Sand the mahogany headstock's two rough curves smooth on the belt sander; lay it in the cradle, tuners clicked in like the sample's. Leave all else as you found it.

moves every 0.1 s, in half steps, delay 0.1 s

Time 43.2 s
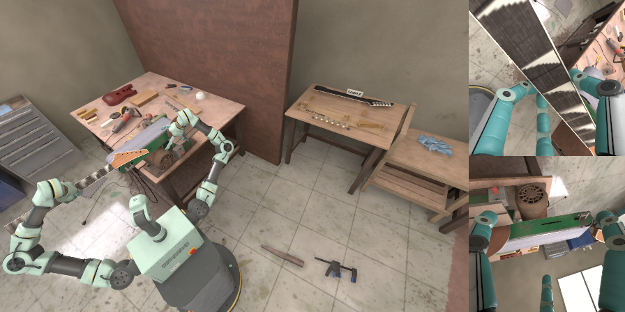C548 R384702473435575513429447454142t500418647i571541647m429541647e470708449 L277700378457580542443440556037t500542649i509484648m489485648e281690299

hold
hold
hold
hold
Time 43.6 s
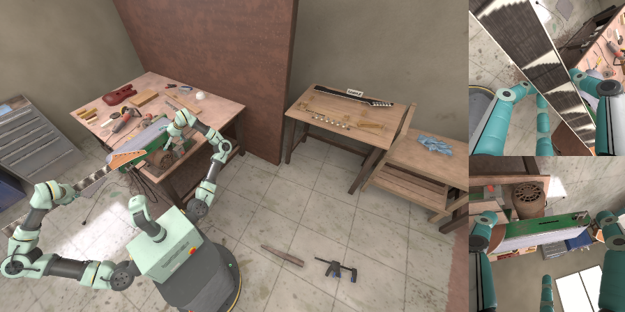C548 R382702472435575512430447453142t500418647i571541647m429541647e467708450 L277699376456580541442440555037t500542649i509484648m490485648e281689296

hold
hold
R493520494501496496500 L487512485499506504500
R485548494504492491500 L469532474498512508500
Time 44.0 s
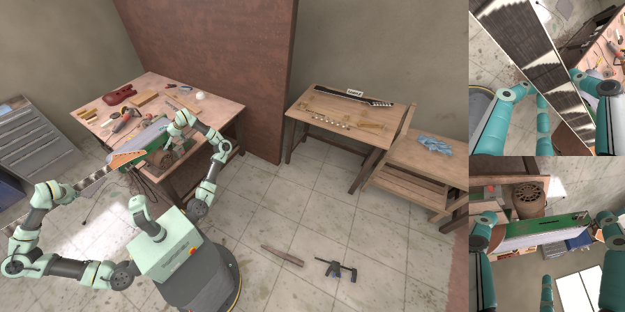C548 R382702472435575512430447453142t500418647i571541647m429541647e467708450 L277700376456580541442440555037t500542649i509484648m489485648e281689296

R475586492506486485500 L446560457499518514500
R467612490507484479500 L427578444498524516500
R463630491507482477500 L417590435500526518500
R464638494507482477500 L411592432502528519500
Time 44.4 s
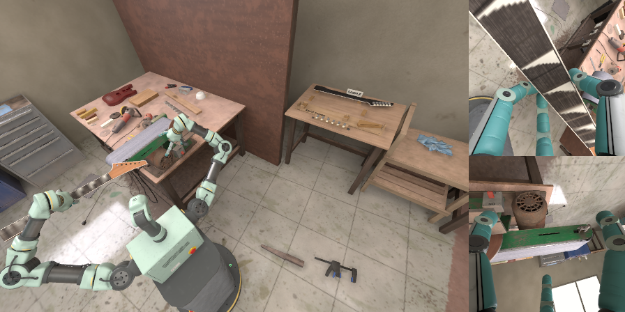C548 R378716472441580510429454446142t500418647i571541647m429541647e466711452 L268709370455577545453437562037t500542649i509484648m489485648e276698289

R468642497507482479500 L409590431506526520500
R471642499507482479500 L408586429508526518500
R474642504507484481500e484534515 L406582429512524517500
R477642509506486483500 L402578426517522516500
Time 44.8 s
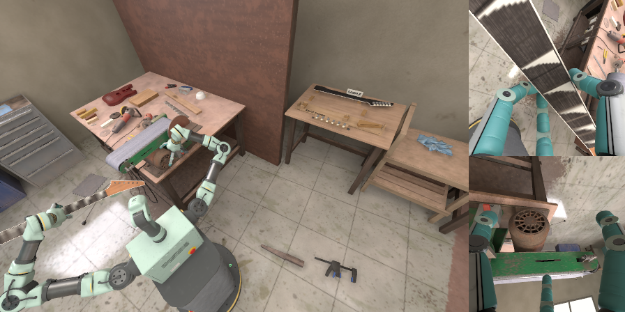C548 R373739472450586508430465438142t500418647i571541647m429541647e465718454 L253724360455572553469431566037t500542649i509484648m489485648e272715271

R480644514506488485500 L398574427523518514500
R485644519505490489500 L394568426528516513500
R492644525502492490500 L392560427537512509500
R499642533501494494500 L391552429544510506500
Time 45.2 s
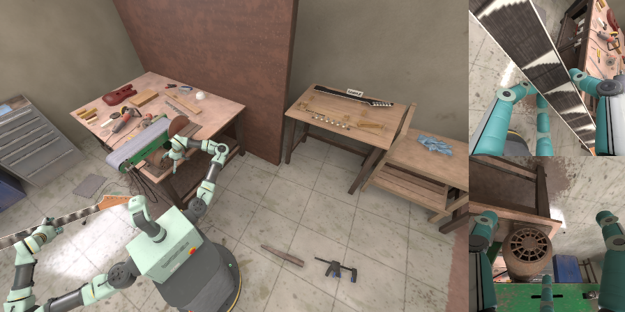C548 R369763474457590507432473432142t500418647i571541647m429541647e462724457 L236737349456561566481422560037t500542649i509484648m489485648e276732252

R506638543 L398538435549504501500
R513636548500502502500e501548504 L406526443552500498500
R523632559498506508500e510548500 L418512454552494496500
R534628567497510512500 L429504463553492492500
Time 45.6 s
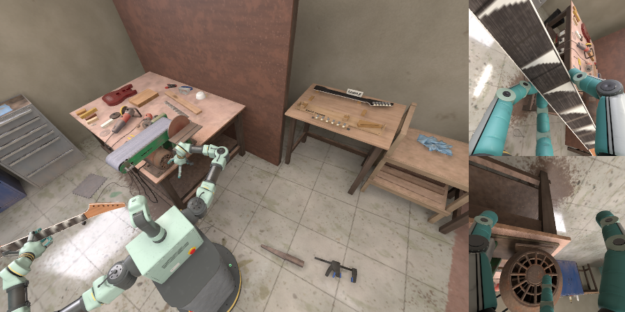C548 R370785481459591506432474431142t500418647i571541647m429541647e462733458 L220744340458542580483410539037t500542649i509484648m490485648e284738238

R543618578496514518500 L440498474552488490500
R554608585495518523500 L449494482550486487500
R563596593491524529500 L459490490548484487500
R570584596490528533500 L466486496549484485500
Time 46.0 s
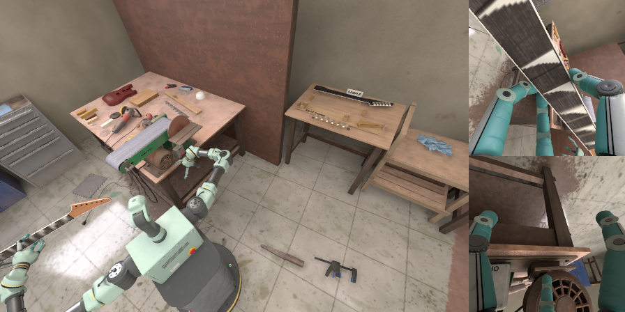C548 R375805493450587507431465437142t500418647i571541647m429541647e466740457 L210744336455521587476404512037t500542649i509484648m490485648e286740235

R572566595490528533500 L474486506547482484500
R564550587493526529500 L482486514547480482500
R528530574495520521500 L492490527545478482500
R488512561 L499494539543476481500
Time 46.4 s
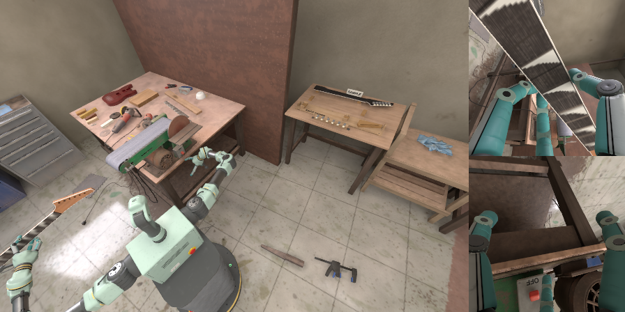C548 R386815508438578510429450450142t500418647i571541647m429541647e470747455 L205742337448503585469406484037t500542649i509484648m490485648e286742236

R456498547 L513502557539472482500e477546536
R448488539 L526510574535468483500e470550550
R461470526 L546522593524466487500e464560567
R480456514 L561536607512468491500e456566590
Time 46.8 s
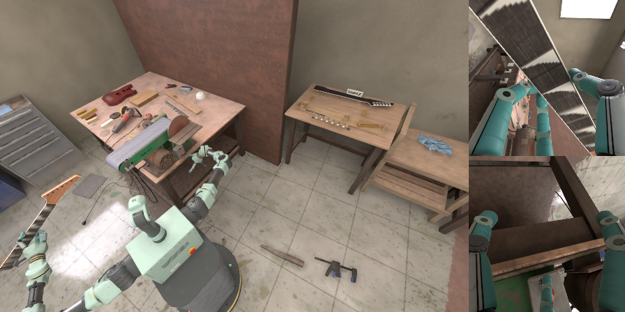C548 R380816516435575512430447453142t500418647i571541647m429541647e463750457 L207743346435491576464416460037t500542649i509484648m490485648e283748240

R495448505 L570548613499470498500
R503448497 L572556611489474502500
R512450482501500502500 L571560607480478506500
R527452463m493507497 L569564598476482507500
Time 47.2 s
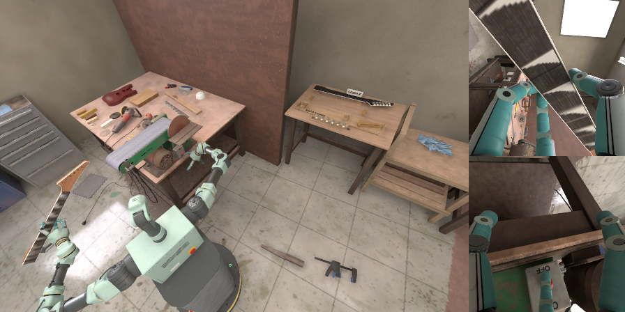C548 R378810517436576511429448453142t500418647i571541647m436534650e461748458 L216751364423493564469417454037t500542649i509484648m490485648e276759255

R544454443m490509495 L559554580477486509500
R554462428m495505497 L547542560480490508500
R553466432m499501500 L528524537
R542472442500500500500m501499501 L514512518493498503500
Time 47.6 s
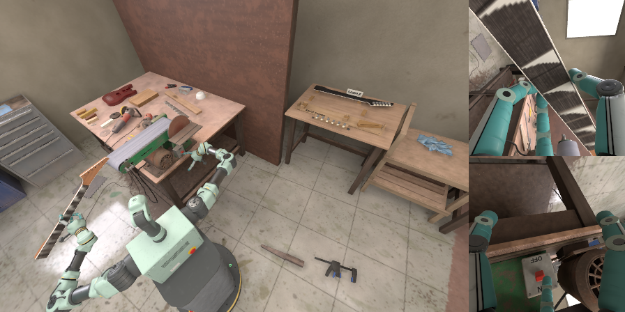C548 R384803509435575512430447453142t500418647i571541647m427542646e471745454 L225761377419498559476410463037t500542649i509484648m490485648e273769271

R527480463
R513488478 L500496498
hold
hold
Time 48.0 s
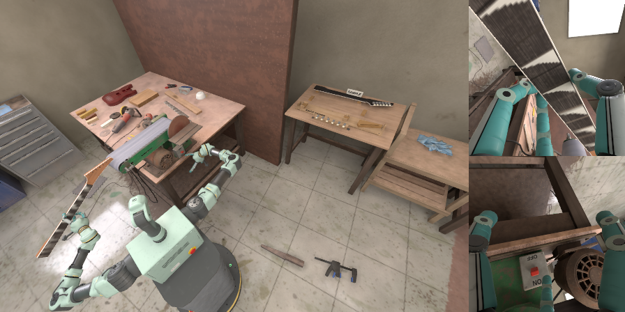C548 R389800503435575513429447453142t500418647i571541647m428541647e479743450 L227762379419498558477409465037t500542649i509484648m490484648e273771274

hold
hold
hold
hold
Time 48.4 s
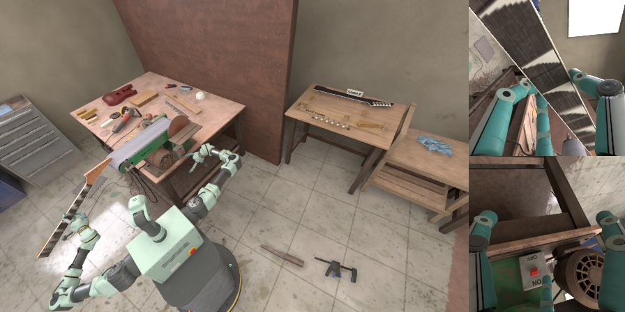C548 R389800503435575512430447453142t500418647i571541647m428541647e480743450 L226762379419498558477409465037t500542649i509484648m490484648e273770274

R502496500
L500494498
hold
hold
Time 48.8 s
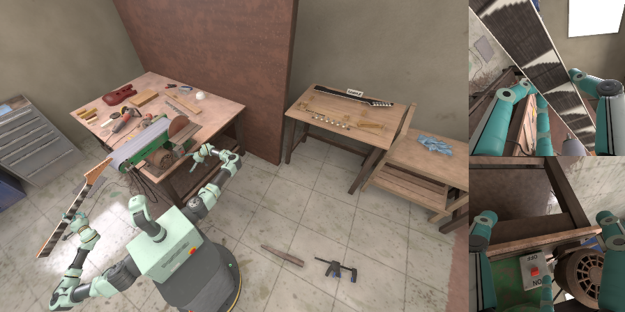C548 R389800504435575512429447453142t500418647i571541647m428541647e479743450 L226762379419498558477409465037t500542649i509484648m490484648e273770274

hold
hold
hold
hold
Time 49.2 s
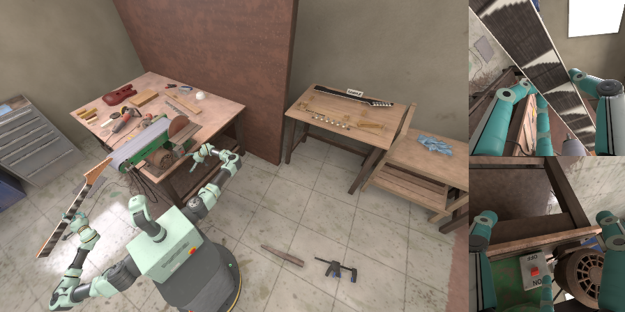C548 R389800504435575512430447453142t500418647i571541647m428541647e479743450 L226762379419498558477409465037t500542649i509484648m490484648e273770274

hold
hold
hold
hold
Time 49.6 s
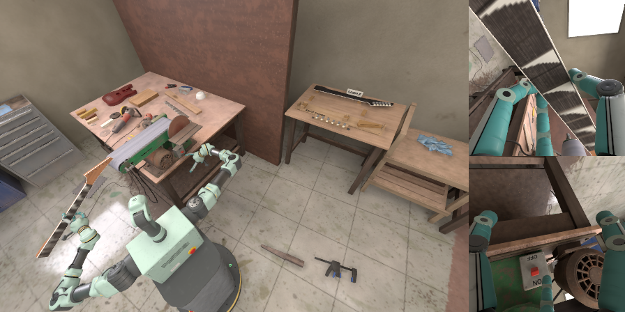C548 R389800504435575512430447453142t500418647i571541647m428541647e479743450 L226762379419498558477409465037t500542649i509484648m490484648e273770274

hold
hold
hold
hold
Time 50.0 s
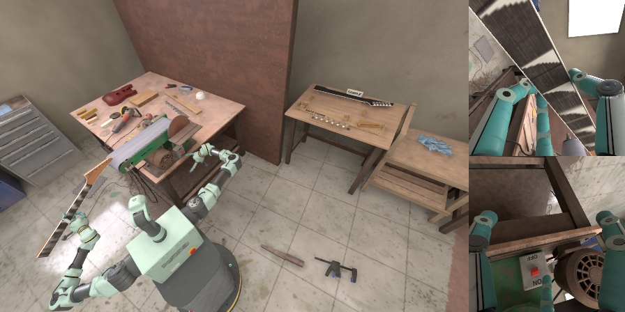C548 R389800504435575512430447453142t500418647i571541647m428541647e479743450 L226762379419498558477409465037t500542649i509484648m490484648e273770274

hold
hold
hold
hold
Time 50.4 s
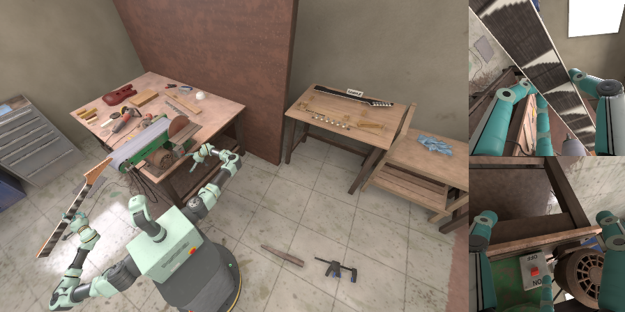C548 R389800504435575512430447453142t500418647i571541647m428541647e479743450 L226762379419498558477409465037t500542649i509484648m490484648e273770274

hold
hold
hold
hold
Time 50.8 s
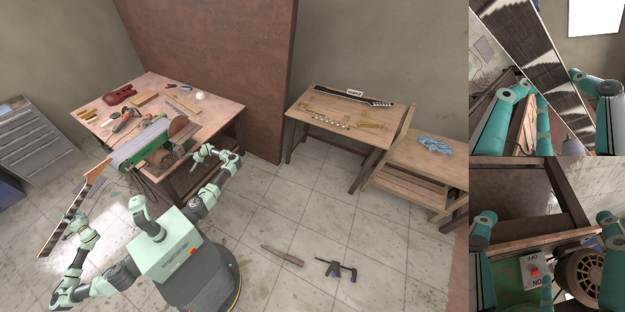C548 R389800504435575512430447453142t500418647i571541647m428541647e479743450 L226762379419498558477409465037t500542649i509484648m490484648e273770274

hold
hold
hold
hold
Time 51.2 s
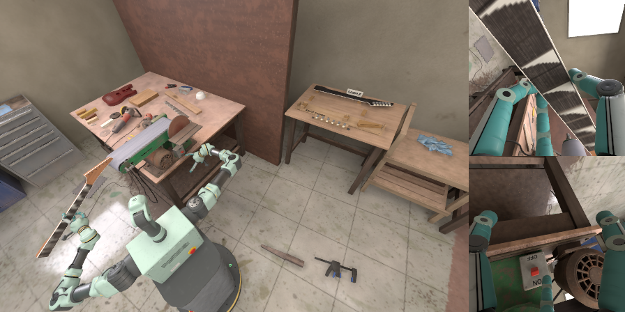C548 R389800504435575512430447453142t500418647i571541647m428541647e479743450 L226762379419498558477409465037t500542649i509484648m490484648e273770274

hold
hold
hold
hold
